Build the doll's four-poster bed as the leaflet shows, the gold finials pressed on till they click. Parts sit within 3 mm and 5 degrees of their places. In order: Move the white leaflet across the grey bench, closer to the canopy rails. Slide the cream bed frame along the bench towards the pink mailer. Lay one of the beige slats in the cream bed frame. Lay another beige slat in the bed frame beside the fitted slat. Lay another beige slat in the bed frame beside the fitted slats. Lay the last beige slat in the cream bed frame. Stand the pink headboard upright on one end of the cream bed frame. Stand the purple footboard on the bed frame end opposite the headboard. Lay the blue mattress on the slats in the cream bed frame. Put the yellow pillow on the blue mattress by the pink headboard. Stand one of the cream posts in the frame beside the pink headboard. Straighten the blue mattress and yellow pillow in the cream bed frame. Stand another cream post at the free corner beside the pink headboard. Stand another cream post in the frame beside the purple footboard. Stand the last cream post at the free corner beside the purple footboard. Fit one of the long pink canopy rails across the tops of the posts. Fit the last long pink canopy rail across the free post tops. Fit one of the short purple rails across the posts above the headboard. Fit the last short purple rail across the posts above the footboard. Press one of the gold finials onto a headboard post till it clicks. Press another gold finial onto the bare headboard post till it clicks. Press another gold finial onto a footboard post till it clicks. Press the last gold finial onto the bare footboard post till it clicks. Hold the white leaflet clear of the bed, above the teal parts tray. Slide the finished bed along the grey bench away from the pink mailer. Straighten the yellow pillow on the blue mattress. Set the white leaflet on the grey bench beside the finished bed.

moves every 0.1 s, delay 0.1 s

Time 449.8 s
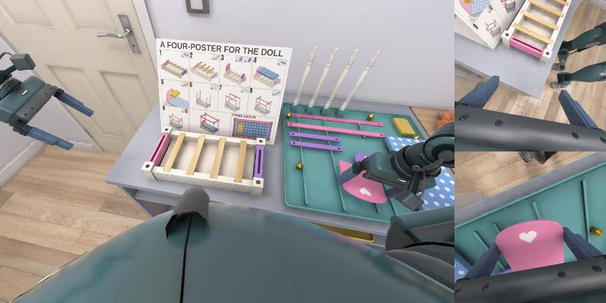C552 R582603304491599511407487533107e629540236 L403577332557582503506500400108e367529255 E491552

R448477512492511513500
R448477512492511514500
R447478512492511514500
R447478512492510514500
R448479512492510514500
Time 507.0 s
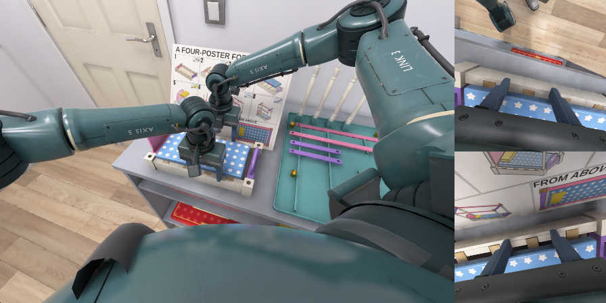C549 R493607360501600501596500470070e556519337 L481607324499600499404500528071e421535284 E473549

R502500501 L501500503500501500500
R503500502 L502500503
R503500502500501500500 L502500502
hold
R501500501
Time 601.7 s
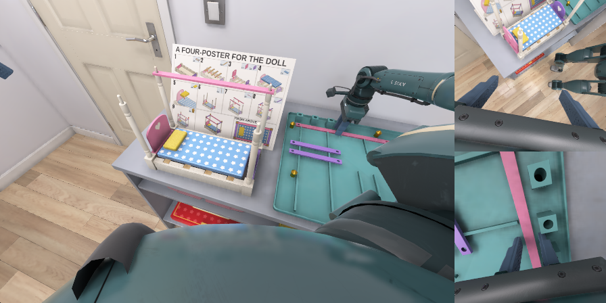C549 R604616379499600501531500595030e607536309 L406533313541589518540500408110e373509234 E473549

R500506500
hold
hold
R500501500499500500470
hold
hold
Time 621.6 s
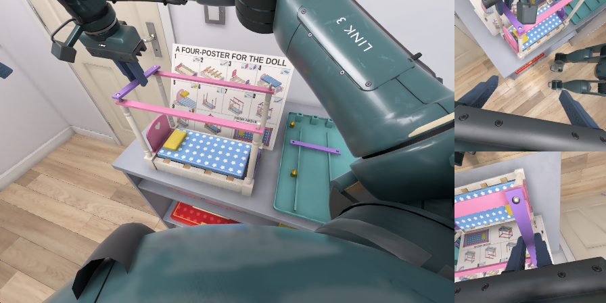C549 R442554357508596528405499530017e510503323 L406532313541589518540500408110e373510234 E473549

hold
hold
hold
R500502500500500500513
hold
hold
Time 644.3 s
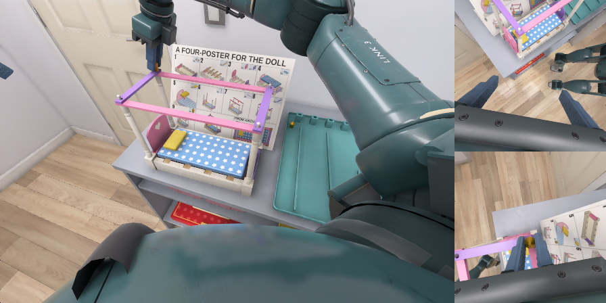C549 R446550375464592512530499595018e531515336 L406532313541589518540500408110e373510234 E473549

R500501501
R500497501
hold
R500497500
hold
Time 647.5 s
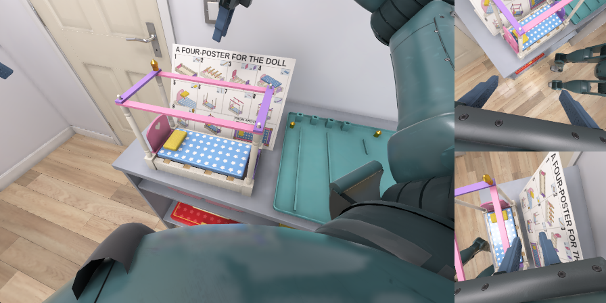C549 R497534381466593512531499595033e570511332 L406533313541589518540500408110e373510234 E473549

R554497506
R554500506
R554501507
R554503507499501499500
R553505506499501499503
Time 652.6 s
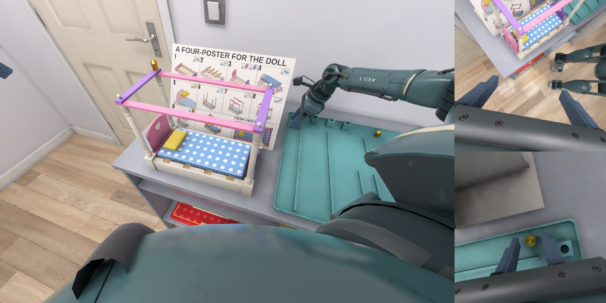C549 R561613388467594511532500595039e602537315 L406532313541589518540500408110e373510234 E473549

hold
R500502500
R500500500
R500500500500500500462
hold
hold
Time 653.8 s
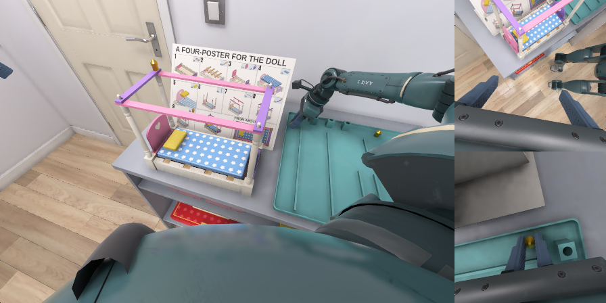C549 R561615388467594512532500595017e601538315 L406532313541589518540500408110e373510234 E473549

R500478500
R500464500
R500454500
R500447500
R500446500
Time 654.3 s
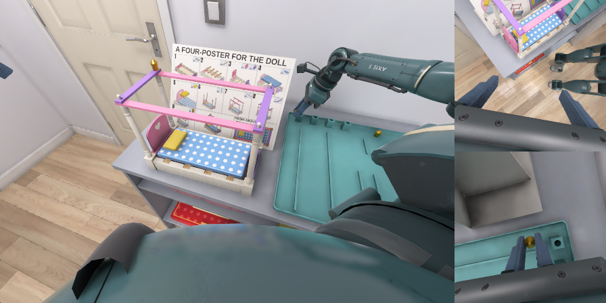C549 R561595388467594512532499595017e605534312 L406532313541589518540500408110e373510234 E473549

R498445499e501488498 Le500500500
R496445498
R492446496
R487449494
R481450491
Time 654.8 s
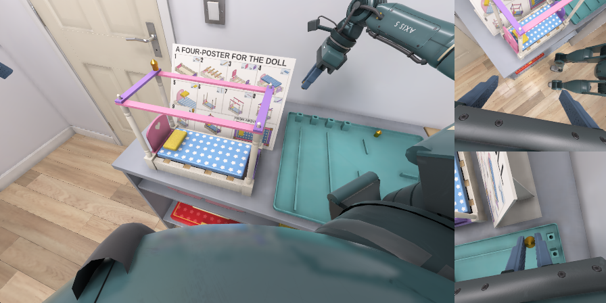C549 R559569387467594512532499595017e605529311 L406532313541589518540500408110e373510234 E473549

R475453488
R469459484
R464464481500500501500
R459470479
R456476478e489488509
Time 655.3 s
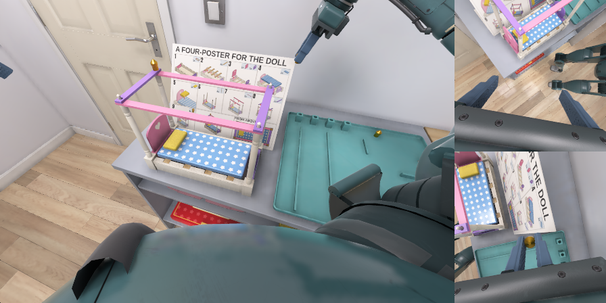C549 R541545377467594512532499595017e600523316 L406532313541589518540500408110e373510234 E473549

R453483476e488487509
R452487475
R451490475
R451491476
R450494477
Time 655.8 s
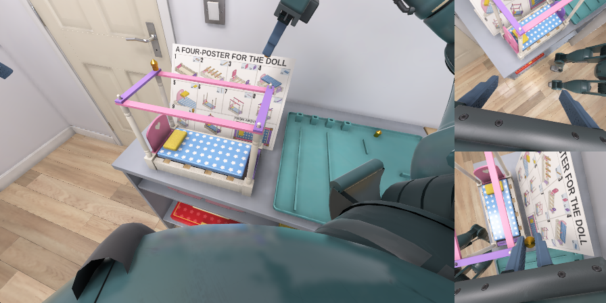C549 R518538365467594512532499595017e594518320 L406532313541589518540500408110e373510234 E473549

R449495478500499501500e474486514
R449496479
R448496479
R448498481
R447500483
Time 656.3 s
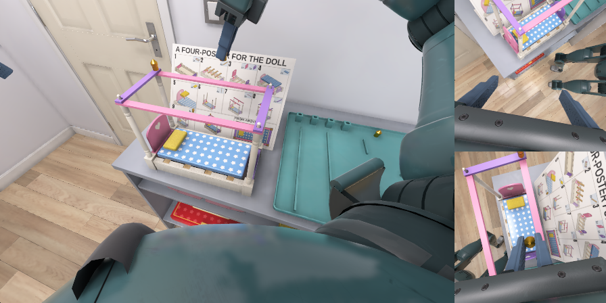C549 R491536354467594511531499595017e579512328 L406532313541589518540500408110e373510234 E473549

R447502484e459488510
R447503486500499501500e457490508
R446504487e455491506
R446506488
R447507489
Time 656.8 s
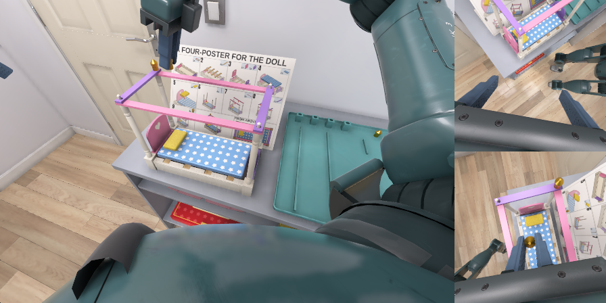C549 R463537346466594511530500595017e556506333 L406532313541589518540500408110e373510234 E473549

R447507489
R450508490
R456511491
R472514495
R488515498
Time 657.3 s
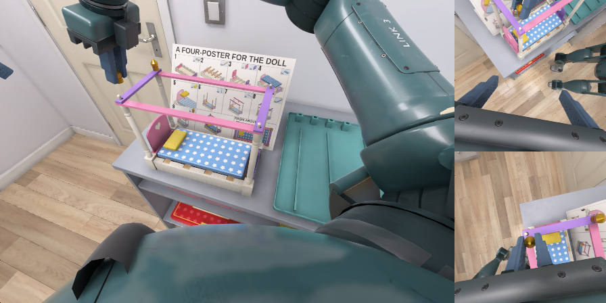C549 R437542340466594511530500595017e531505332 L406533313541589518540500408110e373510234 E473549

R498510500
hold
hold
R500500500
R500501500
R500504498500499500500
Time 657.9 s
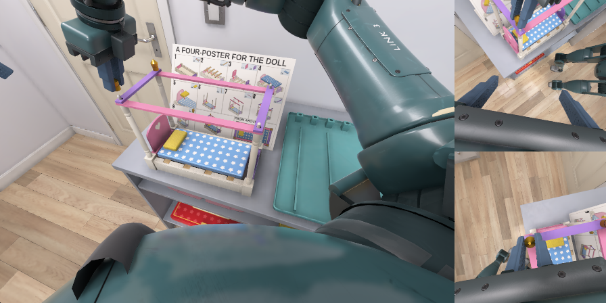C549 R435546340466593511531500595017e528507332 L406533313541589518540500408110e373510234 E473549

R500507496
hold
hold
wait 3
R500500499
hold
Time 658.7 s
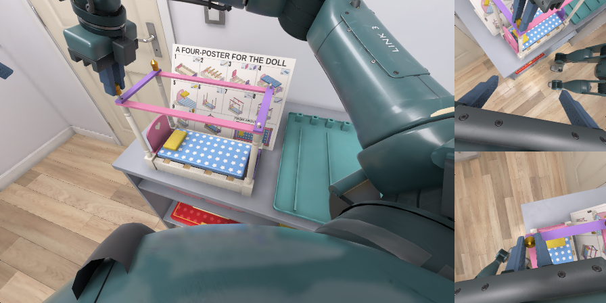C549 R435548339466593511530500595017e528508333 L406533313541589518540500408110e373510234 E473549

hold
hold
R499502500
R499504500
R500506500
R500506500
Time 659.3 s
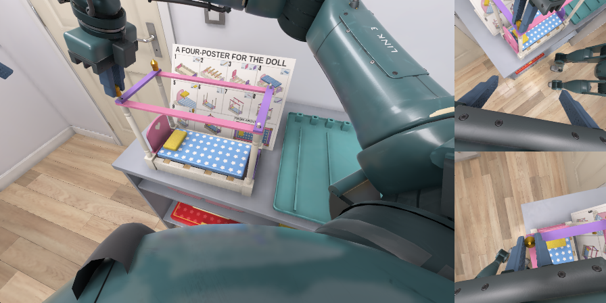C549 R435549339466593511530500596017e528508333 L406533313541589518540500408110e373510234 E473549

hold
hold
R500500499
hold
R500501500
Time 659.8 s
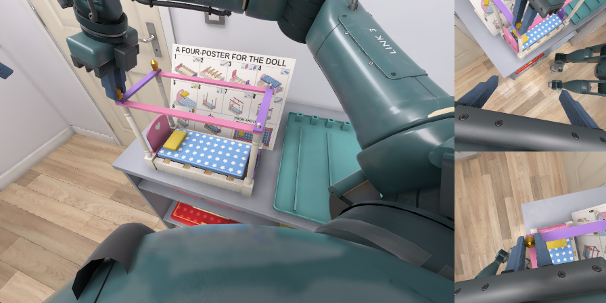C549 R435550339466593511530500596017e528509333 L406533313541589518540500408110e373510234 E473549

R500504500
R500509500
R500511500
R501514501500500499500
R500515501
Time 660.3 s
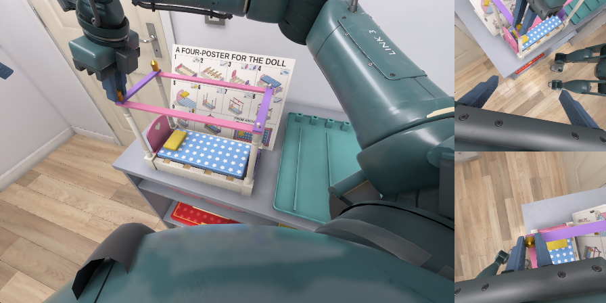C549 R435551339465593512530499595017e528510334 L406532313541589518540500408110e373510234 E473549

hold
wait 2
R500510501
R500505501
R500501501
R500498501
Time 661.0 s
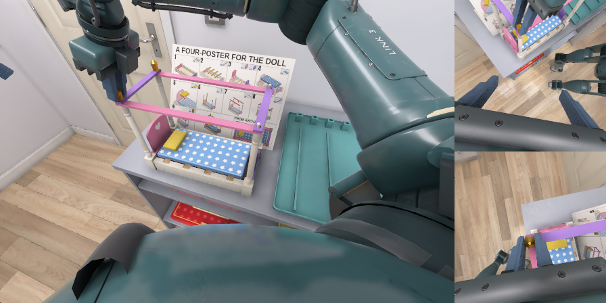C549 R435551339465593511530499595017e528509333 L406533313541589518540500408110e373510234 E473549

R500497500
hold
hold
hold
R500502501
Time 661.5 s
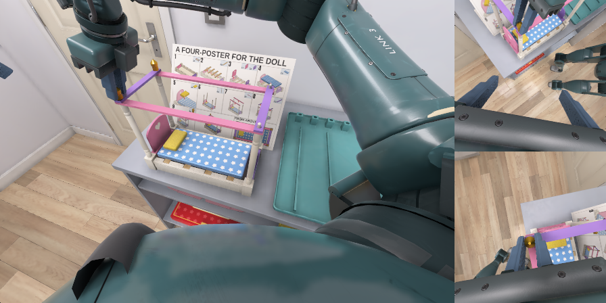C549 R435550339466594511530499595017e528509333 L406532313541589518540500408110e373510234 E473549

R500505501
hold
hold
hold
R500503501500500500515
hold
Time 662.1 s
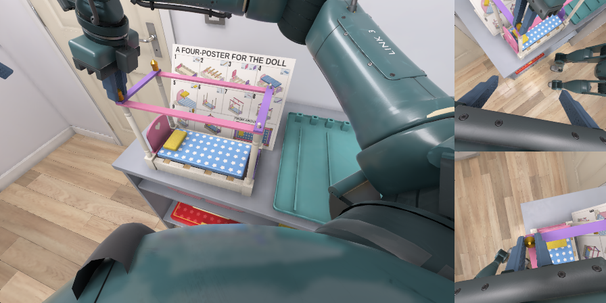C549 R435551339466593511530500596017e528509333 L406533313541589518540500408110e373510234 E473549

hold
hold
hold
hold
R501490500
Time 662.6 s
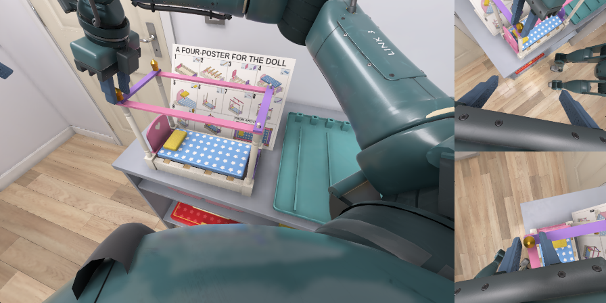C549 R435551339466593511530500596032e528510333 L406533313541589518540500408110e373510234 E473549

R504481501500501500500
R517481505500504500500e515488499
R533489510500507500500e530491502
R545496515500510500500
R551500517500511500500
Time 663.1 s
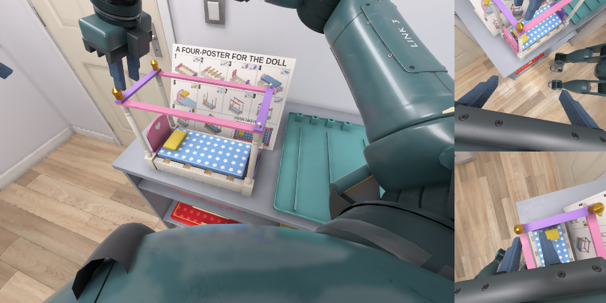C549 R448544343467593514539499592032e540505334 L406532313541589518540500408110e373510234 E473549

R553502517500511500500
R554503517500511500500
R553503517500511499500
R553503517500511499500
R553503517500512499500e544507490
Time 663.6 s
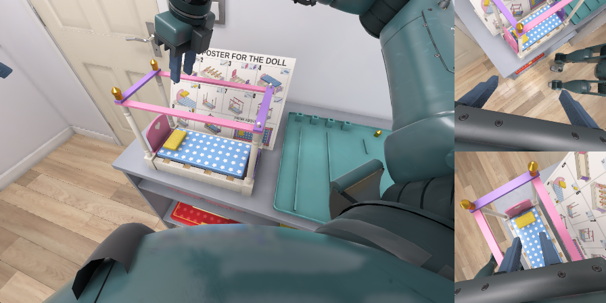C549 R476546352470593521557499582032e565509332 L406532313541589518540500408110e373510234 E473549

R553503517499512500500e543506487
R554503517499511500500
R554503516500511499500
R554503516500511499500
R553503516500511499500
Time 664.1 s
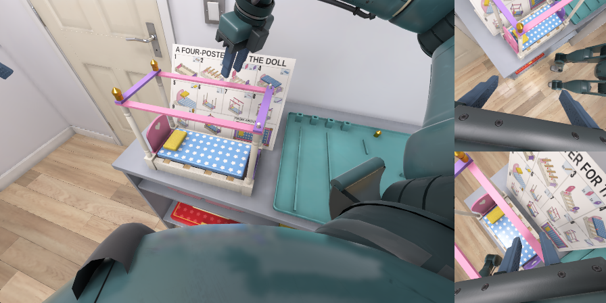C549 R502547360475593526571500570032e583513326 L406533313541589518540500408110e373510234 E473549

R554505516500512499500
R554506515500512500500
R554508514500512500500
R554510512500512499500
R554512511500512499500
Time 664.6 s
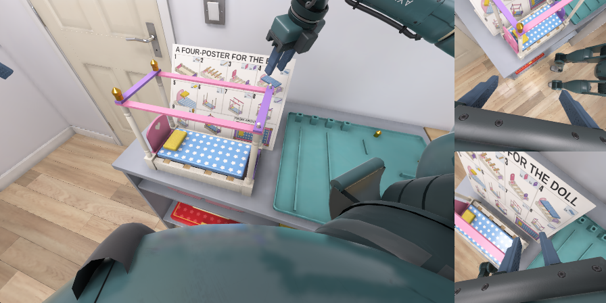C549 R530551368481593531585500553032e600521315 L406533313541589518540500408110e373510234 E473549

R553513510500512500500
R553515509500511500500
R553517508500512499500
R552519506500512499500
R552521505500512500503
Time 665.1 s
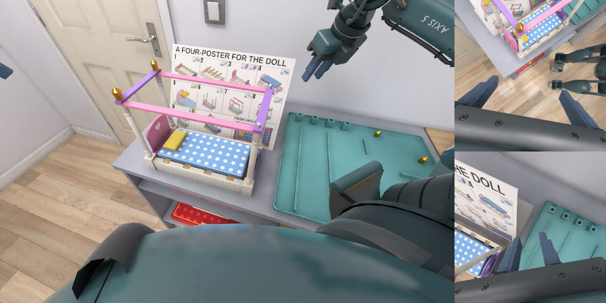C549 R562560373489593534595500531032e613531299 L406533313541589518540500408110e373510234 E473549

R551522504500511500500e512513476
R551524503500511500500e509513478
R550525502500511499500e508512479
R550525502500512499500e507509481
R550525501500512500500e506508482
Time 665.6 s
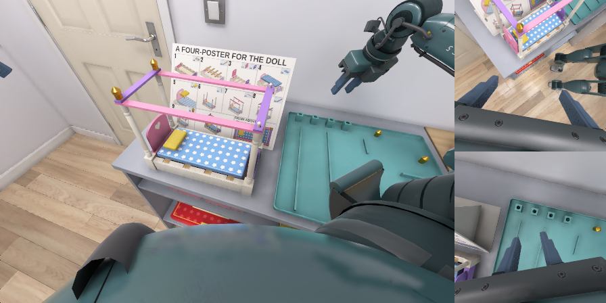C549 R588572375496593535599500511035e618537288 L406532313541589518540500408110e373510234 E473549

R550525501500512500500e505506484
R549525502500511499500e503505489
R550525502500511499500
R550525501500512500500
R550526500500512500503
